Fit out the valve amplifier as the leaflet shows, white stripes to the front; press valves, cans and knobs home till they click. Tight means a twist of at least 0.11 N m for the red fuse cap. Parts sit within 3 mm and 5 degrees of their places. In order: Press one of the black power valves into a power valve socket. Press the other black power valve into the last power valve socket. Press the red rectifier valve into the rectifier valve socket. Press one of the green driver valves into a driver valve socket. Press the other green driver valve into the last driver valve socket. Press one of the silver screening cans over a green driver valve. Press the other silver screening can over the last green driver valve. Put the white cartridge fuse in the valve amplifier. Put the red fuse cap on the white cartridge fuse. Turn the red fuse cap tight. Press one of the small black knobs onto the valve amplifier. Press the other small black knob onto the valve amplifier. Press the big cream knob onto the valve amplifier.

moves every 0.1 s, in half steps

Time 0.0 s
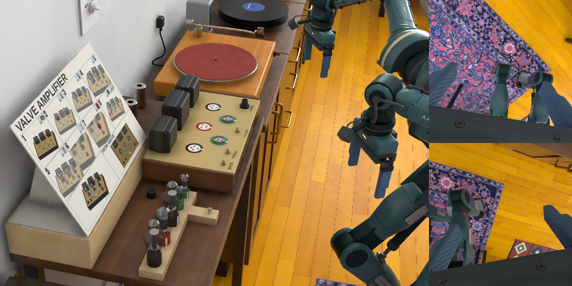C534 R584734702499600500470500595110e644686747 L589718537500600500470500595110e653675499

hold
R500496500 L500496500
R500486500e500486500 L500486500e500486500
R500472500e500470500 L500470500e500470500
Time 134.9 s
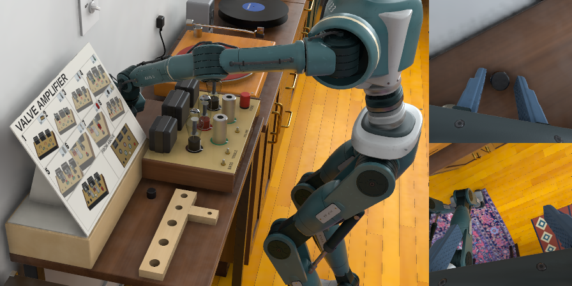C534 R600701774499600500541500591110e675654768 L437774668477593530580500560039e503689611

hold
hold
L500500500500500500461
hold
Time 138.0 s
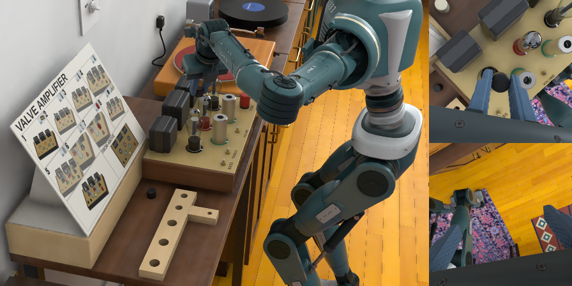C534 R600701774499600500541500591110e675655768 L498718626485593535592501538023e541676541

L570528415499512497500
L559554424499510497500e610590467
L548578438498508499500
L533598457498506499500
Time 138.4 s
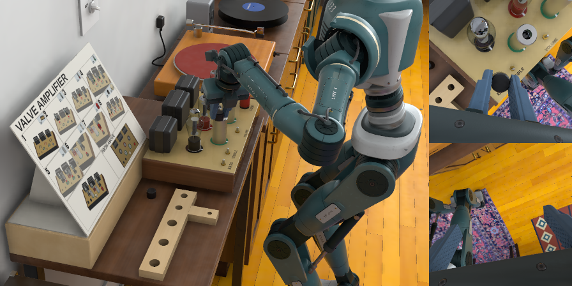C534 R600701774499600500541500591110e675654768 L510728611488592536595500532023e563693534

L521604471498506499500
L511592483e529486493
L505576492500502500500e504468493
L504550498e493470496
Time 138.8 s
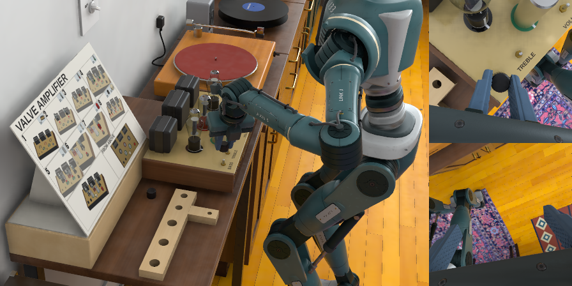C534 R601701774499600500541500591110e675655768 L513748607489593536596500529023e571692532

L501528498e492478497
L500510500e496490499
hold
L500500500
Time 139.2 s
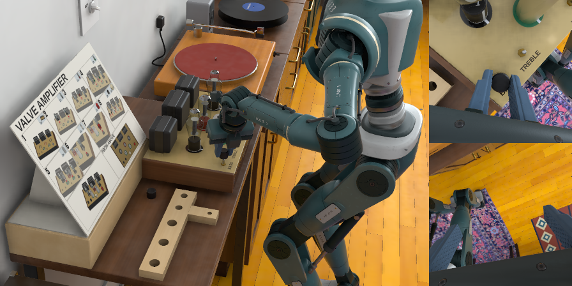C534 R600701774499600500541500591110e675654768 L514752607489593536596500529023e570689532

hold
hold
L500504500
L500508500
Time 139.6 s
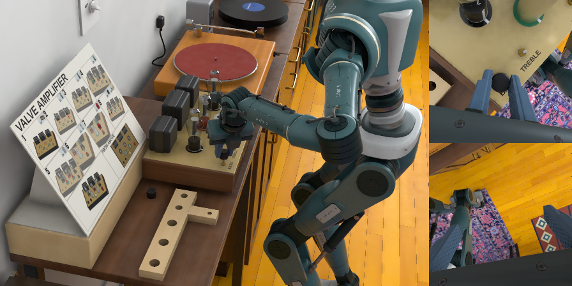C534 R600701774499600500541500591110e675655768 L514752607489593536596500529023e570689532

L503510499e496488499
L501510498e494484498
L500510500
L499510502
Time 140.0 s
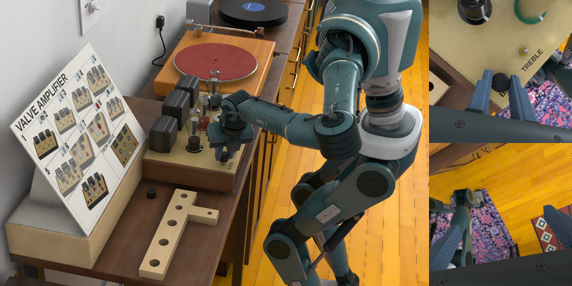C534 R601701774499600500541500591110e675655768 L514754607489593536596500529023e569687532

L500512500
L500510500
L500510500e493490500
L500510500e490486501
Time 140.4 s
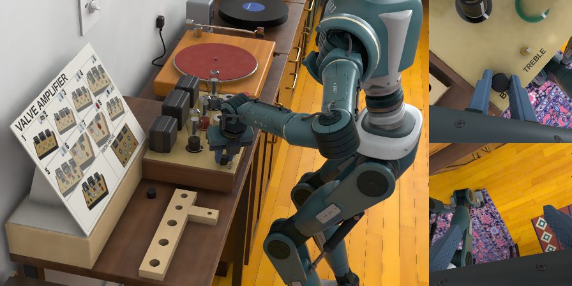C534 R600701774499600500541500591110e675655768 L514756607489593536596500529023e567686532

L500510500e493490500
L501512498e494496501
L501516498e492496502
L501520498e486492503
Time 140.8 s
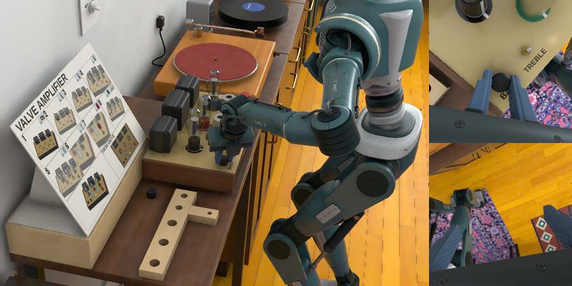C534 R601702774499600500541500591110e675655768 L514757607488592536596501529023e567684532

L500516500e487490501
L501514498e489492502
L501510498
L500506500
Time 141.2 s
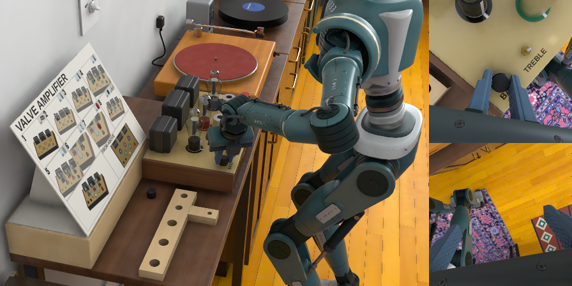C534 R601702774499600500541500591110e675655768 L514757607488592536596501529023e566683532

L500502500
L500498500
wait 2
L500498500500500500517
hold
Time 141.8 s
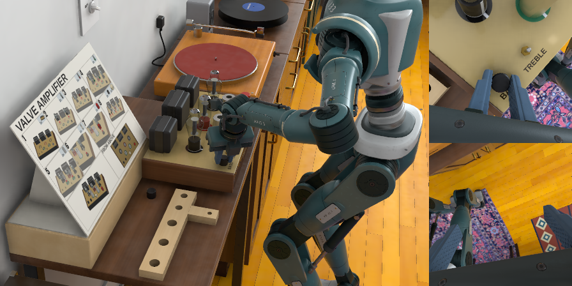C534 R600701774499600500541500591110e675655768 L514757607488592536596501529026e566683532

hold
hold
hold
hold
L500486500
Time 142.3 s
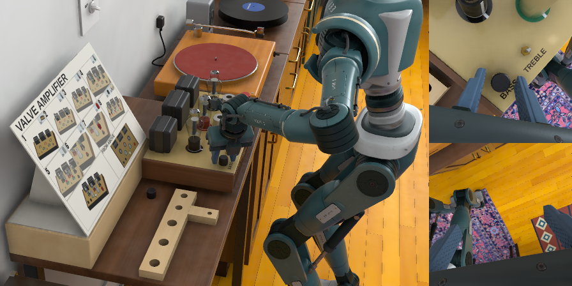C534 R600701774499600500541500591110e675655768 L514757607489593536596500529040e566683532

L499472497498498499500
L488462485497492498500
L472464470495484497500
L456476454493476496500
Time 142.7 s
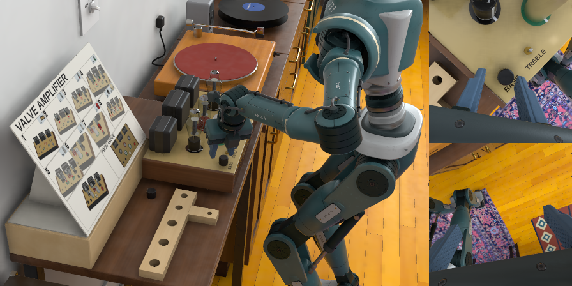C534 R601701774499600500541500591110e675655768 L511750604488593534594500534040e568683531

L444492447492470497500
L436506448491468496500
L431516455492468495500e462500506
L428526464492468495500
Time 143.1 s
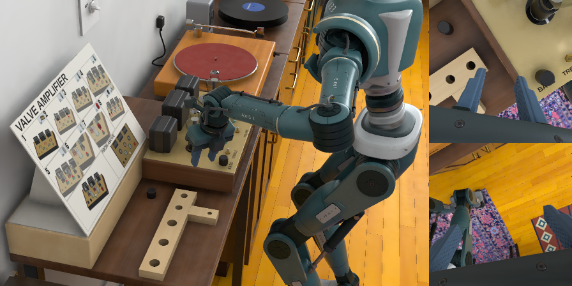C534 R601701774499600500541500591110e675655768 L500749594485595526585500552040e564682532

L426534471492468495500
L425544479492468495500
L424550488492468495500
L427556498493468493500
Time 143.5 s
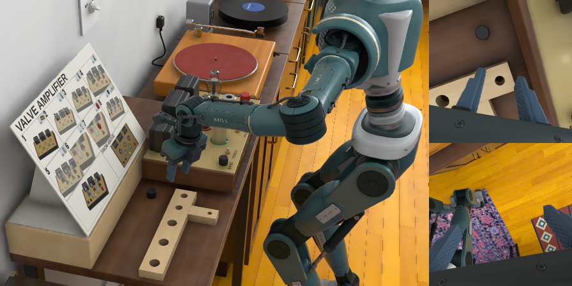C534 R601701774499600500541500591110e675655768 L482759589484597516569499573040e548681537

L433556504494470494500
L448544506496478495500
L465528506497486498500
L483514503
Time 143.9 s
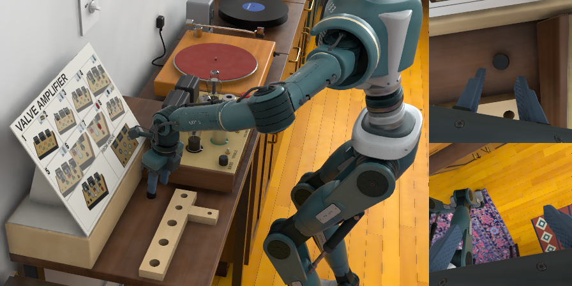C534 R600701774499600500541500591110e675655768 L471768590486599510555499583040e534681545

hold
hold
hold
L489514505500498500500
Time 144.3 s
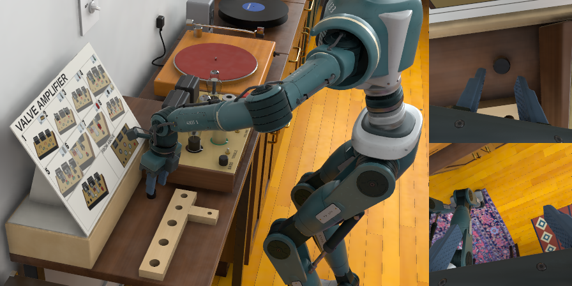C534 R600701774499600500541500591110e675655768 L470769590486599510555499584040e533681546

L481526511e471500522
L483534511e469502525
L489530505
L497520501
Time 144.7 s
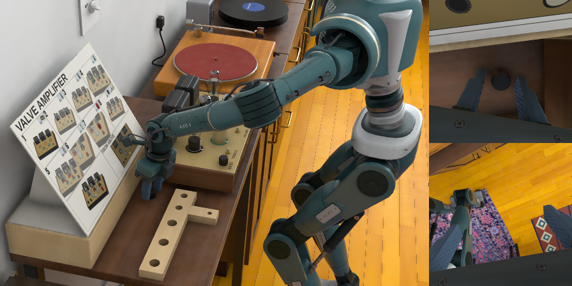C534 R600701774499600500541500591110e675655768 L467775592486599510554499584040e528682550

L500508500
hold
L500500500499500502460
hold
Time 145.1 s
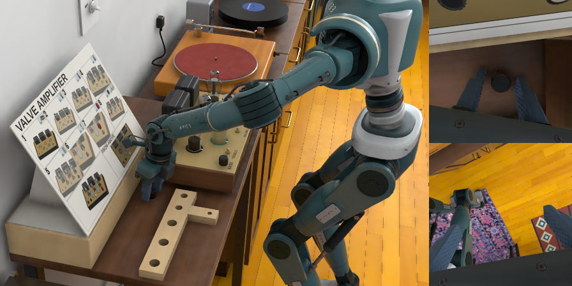C534 R600701774499600500541500591110e675655768 L467776592485598509554500584035e528682550

hold
hold
hold
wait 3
L500494500
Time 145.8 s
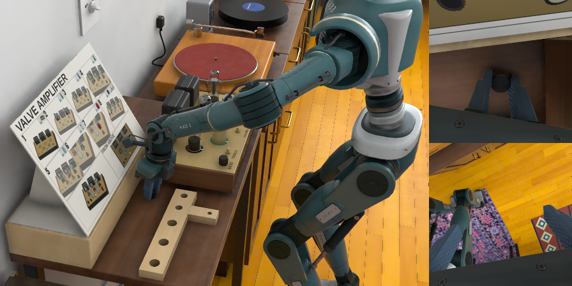C534 R600701774499600500541500591110e675655768 L467776592485598509554500584023e528682550

L502484501
L506462502501504498500
L515440503501510498500
L537424503500516500500
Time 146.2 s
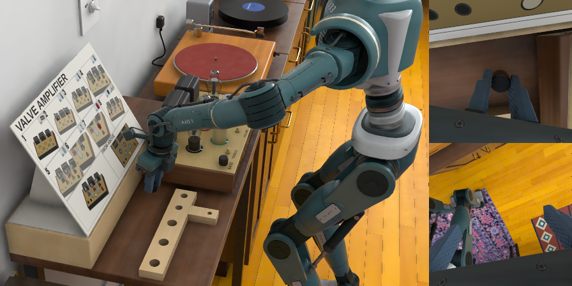C534 R600701774499600500541500591110e675655768 L469768592486599510557499582023e531680548

L562420507500522500500
L579428514500528500500
L591438522501532498500
L596450532501534498500
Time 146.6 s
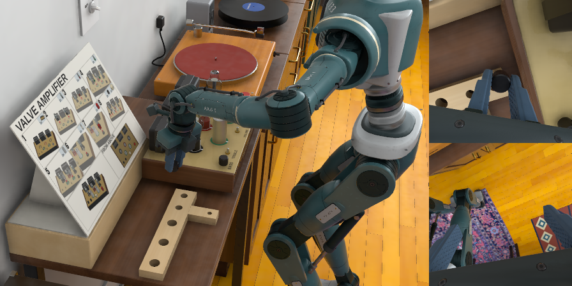C534 R600701774499600500541500591110e675655768 L484753595488598513571500570023e545680539

L597458542501534498500
L595468553501534498500
L590476564501536498500
L585492575499538497500
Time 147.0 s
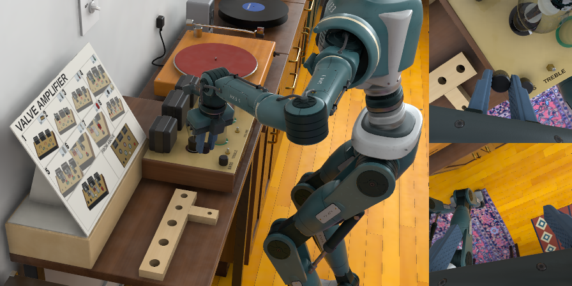C534 R601701774499600500541500591110e675655768 L504746605491598516586500550023e552681536

L577504579498536499500
L559520567501530498500
L539532550501520498500
L520532525501510498500
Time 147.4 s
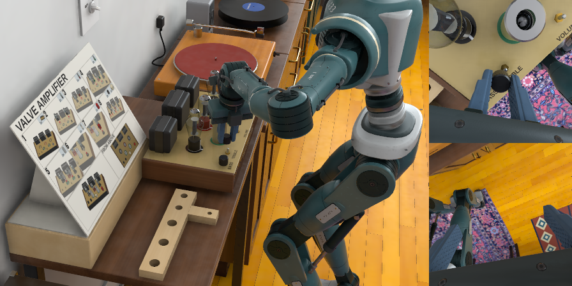C534 R600701774499600500541500591110e675655768 L516748618495599516595500532023e543680540

L506522509
L502510501
L500504500
hold
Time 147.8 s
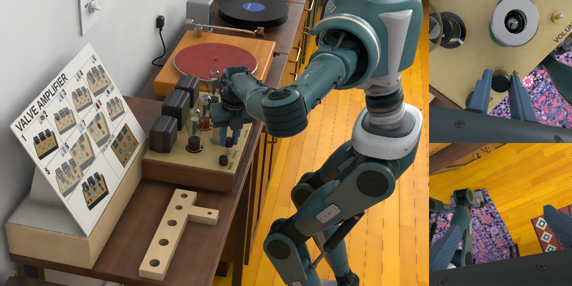C534 R600701774499600500541500591110e675655768 L517752620496599517596499529023e541680541

hold
hold
L498504499
L498508499
L500512500
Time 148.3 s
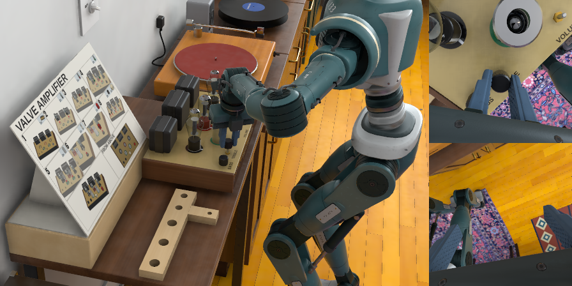C534 R600701774499600500541500591110e675655768 L517753620496599517596499529023e541680541

L501510498
L501510498
L500510500
L500510500
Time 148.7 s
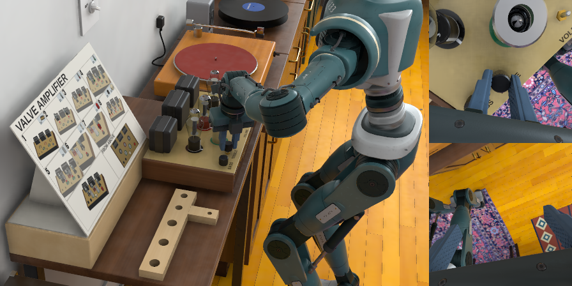C534 R600701774499600500541500591110e675655768 L517756620496599517596499530023e541681541

L500510500
L500510500
L500510500
L500510500
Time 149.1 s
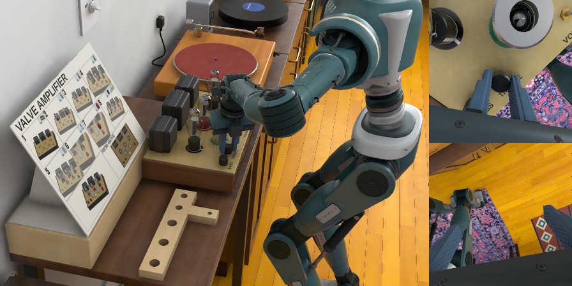C534 R600701774499600500541500591110e675655768 L517757620496599517596499529023e540681541

L500510500
L500516500
L500518500
L500514500
L500510500
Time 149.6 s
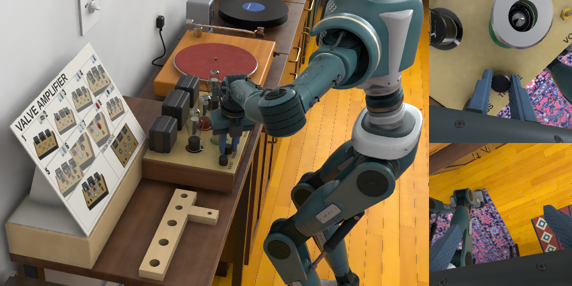C534 R601702774499600500541500591110e675655768 L517758620495598517596500529023e540681542

L500506500
L500502500
L500500500
L500496500
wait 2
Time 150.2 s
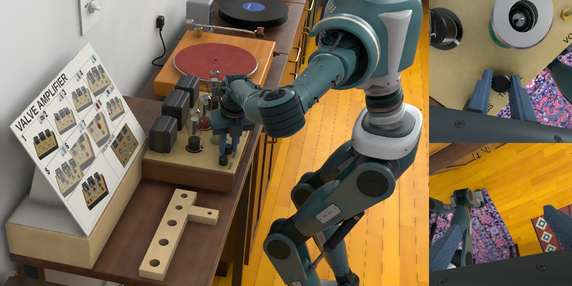C534 R600701774499600500541500591110e675655768 L517758620495599517596500529023e540681542

hold
L500496500500500500510
L500498500500500500516
hold
hold
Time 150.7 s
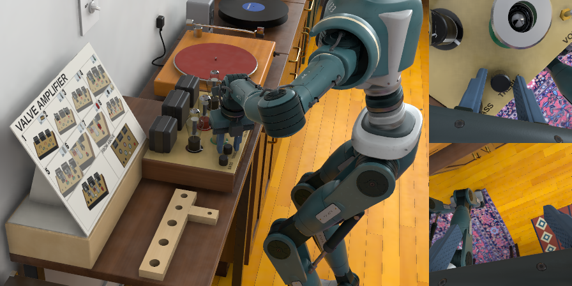C534 R600701774499600500541500591110e675655768 L517757620495598517596500529039e540681542

hold
hold
hold
L500486500
L500468500500500500512
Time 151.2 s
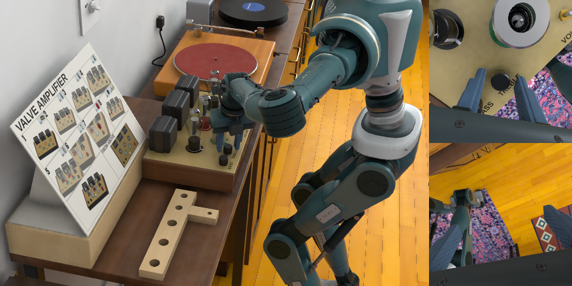C534 R600701774499600500541500591110e675655768 L517755620495599517596500529039e540681541

L498444503502492501500
L495424508502484501500
L489408517503476499500
L481402526503470499500
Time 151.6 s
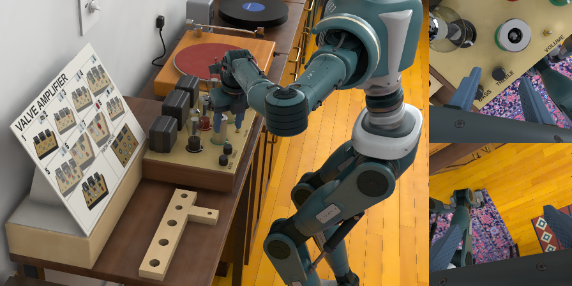C534 R601701774499600500541500591110e675655768 L516741621493598517592500539051e542679540

L469404537502464501500
L456414545503456502500
L434440550505446503500
L414468551505436503500e432472560
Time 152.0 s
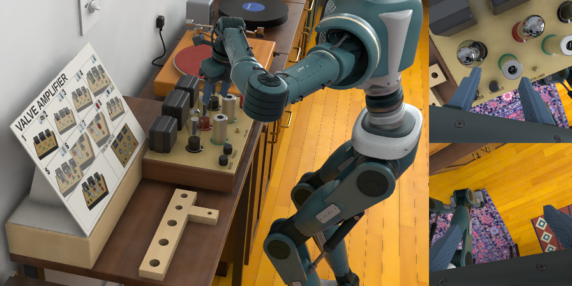C534 R601701774499600500541500591110e675655768 L504723631485598516571499570051e531675548

L401492550504432505500e433472566
L395508546503432507500
L396520542503432507500
L398528538502432508500
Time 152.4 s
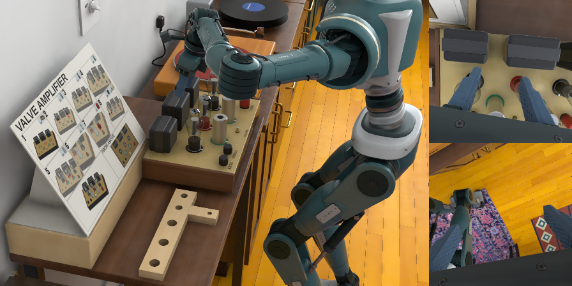C534 R600701774499600500541500591110e675655768 L483725641475597508529500596051e518671562

L399534537502432508500
L402540533502434508500
L402546529499434509500e460512584
L404554526497436508500e463512593
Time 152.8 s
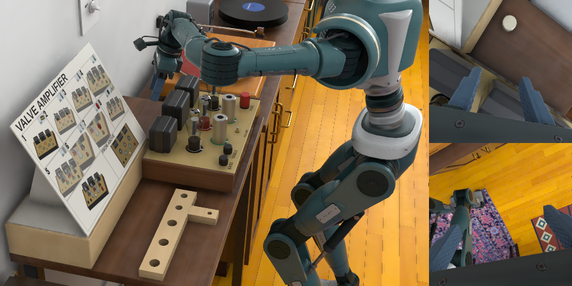C534 R600701774499600500541500591110e675655768 L462733648470595494481500598051e508673579

L411562523497440508500
L420572517497446508500
L431584507498452506500
L442594498498458506500
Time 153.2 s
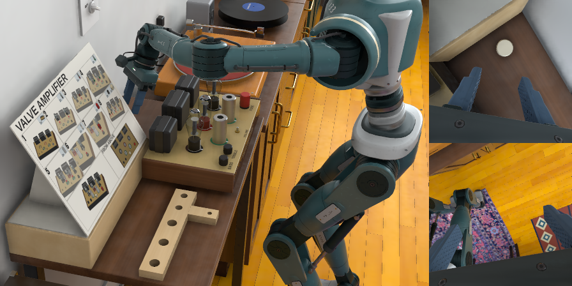C534 R600701774499600500541500591110e675655768 L447748651471594481445500584051e503680598

L453600491497462505500
L463598488498468503500
L473578490498476503500
L482554491498484503500e508528539
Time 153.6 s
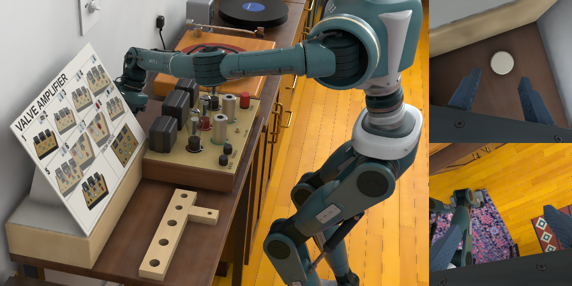C534 R600701774499600500541500591110e675655768 L440765649474593474429500571051e503691611

L492528495
L498512496
hold
hold
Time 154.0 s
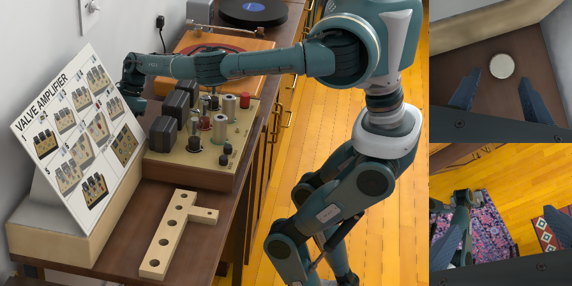C534 R600701774499600500541500591110e675654768 L439768649474593473427500569051e504693614

L487510487
L478522476
L481532478501500498500
L491532492
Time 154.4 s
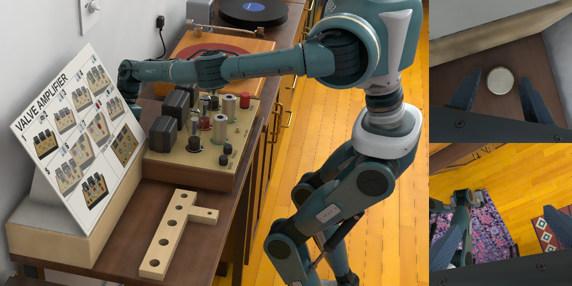C534 R600701774499600500541500591110e675654768 L436772645475593473427500568051e505696615

L497522498500500500500
hold
hold
L502500501500500500460
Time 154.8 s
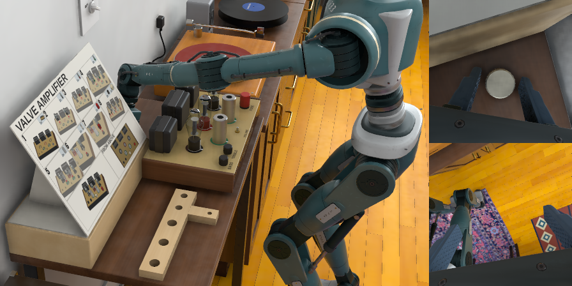C534 R600701774499600500541500591110e675654768 L435775645475593473427500568050e505698617

L500500500500500500460
L500500500500500500460
L500500500500500500463
hold
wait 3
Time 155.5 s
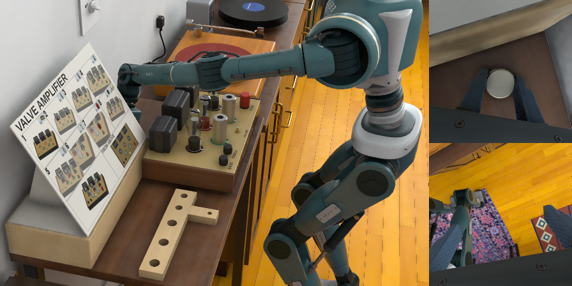C534 R600701774499600500541500591110e675654768 L435775645475593473427500568034e505698617

L500494500
L500484500
L504464501
L512442500
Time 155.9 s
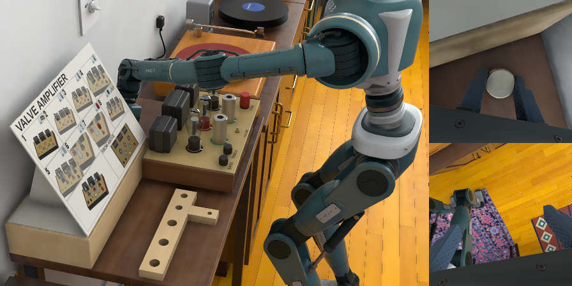C534 R600701774499600500541500591110e675654768 L436770645475593473427500568034e504696615

L519418500500502500500
L526406500498504499500e492440447
L536402500498504499500e494436451
L543404500499504497500e500442450
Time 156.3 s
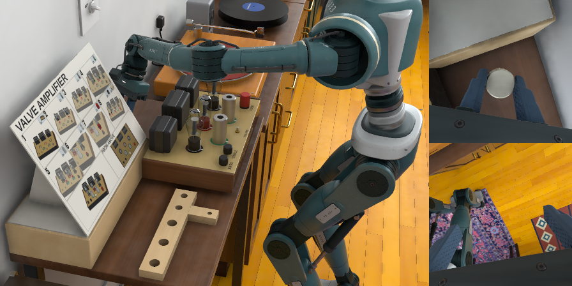C534 R600701774499600500541500591110e675655768 L442750645473593473429500571034e502684604

L557410501501504498500e504450447
L572424499501504498500e506460447
Re500502500 L583432502500506500500e510460452
L587442502498506499500
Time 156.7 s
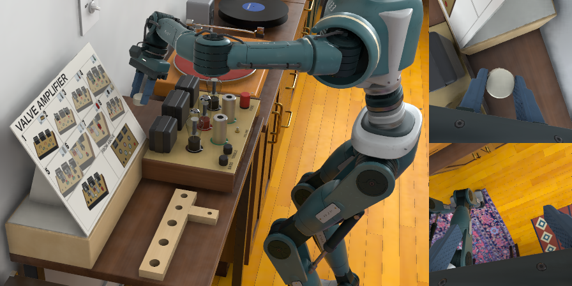C534 R601702774499600500541500591110e675654768 L457735645472593475432499574034e504674592

L594450502498506499500
L597454502499508497500
L600460501499508497500
L602464502499506497500e509478479
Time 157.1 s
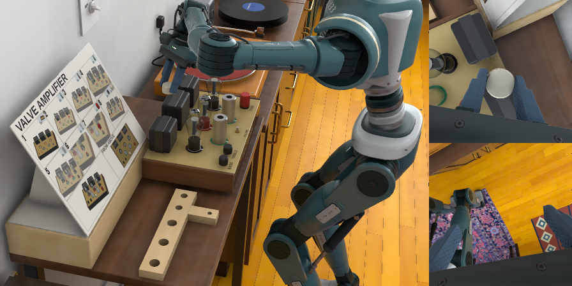C534 R600701774499600500541500591110e675655768 L478725645471593476436500577034e506670585

L602468502498506499500
L604472501498508499500
L606480503499508497500
L606488503501508498500e501482506
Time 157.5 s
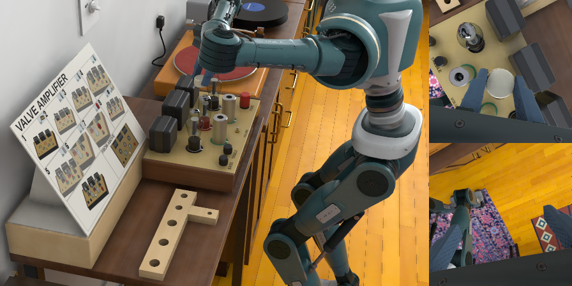C534 R600701774499600500541500591110e675655768 L499720646470593478441500581034e507667583

L603504503501508498500e501470517
L599524503499506497500e496476528
L583554502499506497500
L561582502
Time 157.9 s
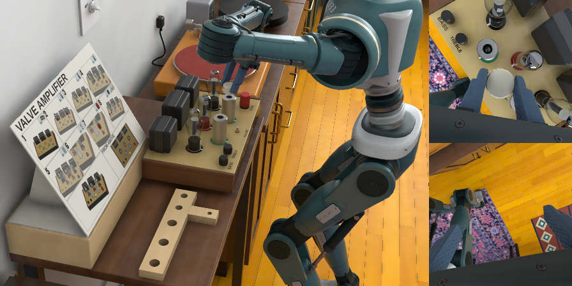C534 R601701774499600500541500591110e675655768 L518727646469593479445500583034e506664588

L542598501498504499500
L531598501
L519586500501504498500
L510568499
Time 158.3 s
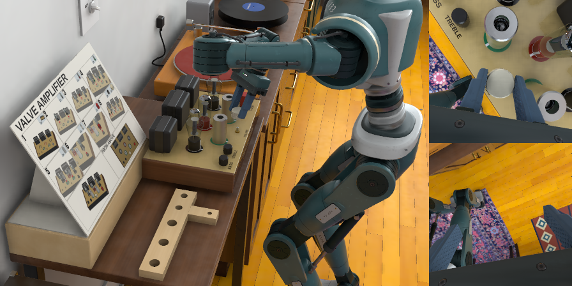C534 R600701774499600500541500591110e675655768 L523747646469593479447501585034e503675595

L503546499
L502526501
L500512500
hold
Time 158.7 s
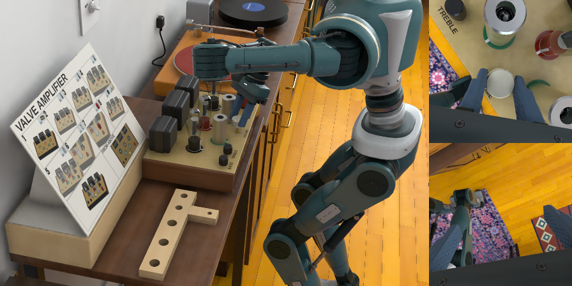C534 R600701774499600500541500591110e675655768 L523752646469593480447501585034e503680595

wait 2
L500500500
L500504500
L501508498
L501510498
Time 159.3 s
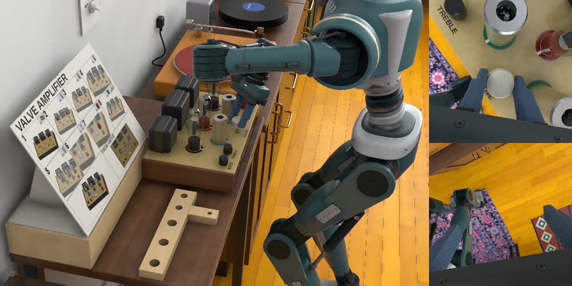C534 R600701774499600500541500591110e675655768 L523752646469593480447501585034e503680595

L500510500
L500510500
L500510500
L500512500
